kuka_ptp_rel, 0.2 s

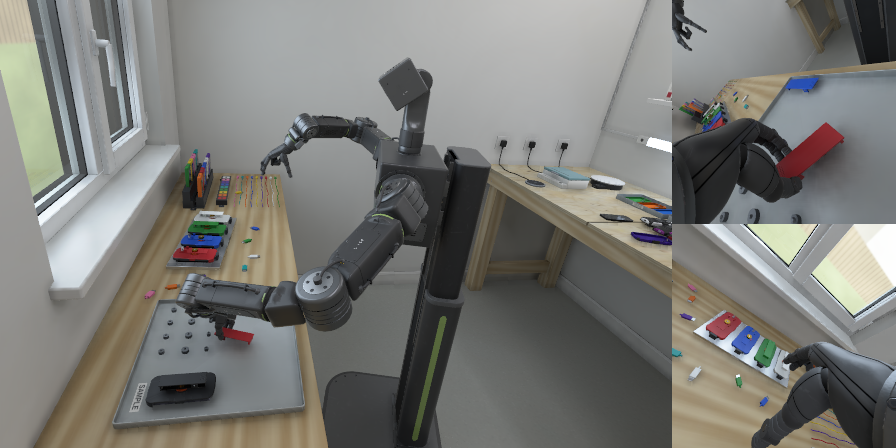R joints 102 73 -91 126 69 -75 56, 481 -266 1082, 0 -1 -100, 100 0 0, 81, tips 13 -11 103, 20 90 104, 5 89 105, -8 34 55, -18 33 50. L joints 48 59 -62 80 109 -72 -87, 473 307 841, 0 0 -100, 8 100 0, 27, tips 13 -19 104, 19 -59 105, 6 -58 105, -8 -34 51, -18 -33 46. Torso joints 738. Base. Camera 167 1076 1525, 6 -91 -42, -99 -10 8

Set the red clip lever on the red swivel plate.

R: GRIP(80.1)
L: PTP_REL {A1 3.14, A2 1.91, A3 -0.97, A4 2.64, A5 1.34, A6 -1.34, A7 2.37}
L: GRIP(11.7)
L: SET_thumb({thumb_x -0.6, thumb_y -1.3, thumb_z -0.2})
L: SET_middle({middle_x -0.6, middle_y -1.0, middle_z -0.1})
